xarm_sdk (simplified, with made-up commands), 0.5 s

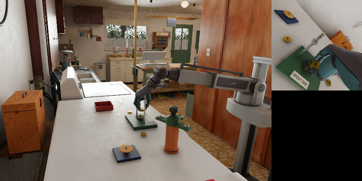R 815 114 1032, 1 -8 -100, 98 21 -1, 24, tips 15 28 122, 23 67 123, 6 67 123, -8 29 69, -16 30 59. Base. Camera 1049 1163 1414, -18 -95 -25, -98 18 2
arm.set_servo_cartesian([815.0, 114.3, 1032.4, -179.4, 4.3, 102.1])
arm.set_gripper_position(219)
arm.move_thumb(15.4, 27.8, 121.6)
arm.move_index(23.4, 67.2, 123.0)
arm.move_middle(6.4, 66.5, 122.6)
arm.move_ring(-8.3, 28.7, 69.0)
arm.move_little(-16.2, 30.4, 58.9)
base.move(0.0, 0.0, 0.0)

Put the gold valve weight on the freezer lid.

arm.set_servo_cartesian([723.6, 88.3, 988.4, -179.5, 4.4, 102.0])
arm.set_gripper_position(80)
arm.move_thumb(16.3, 42.0, 117.1)
arm.move_index(22.4, 58.0, 120.7)
arm.move_middle(5.4, 58.3, 119.4)
arm.move_ring(-8.3, 28.5, 63.8)
arm.move_little(-15.9, 31.1, 57.8)
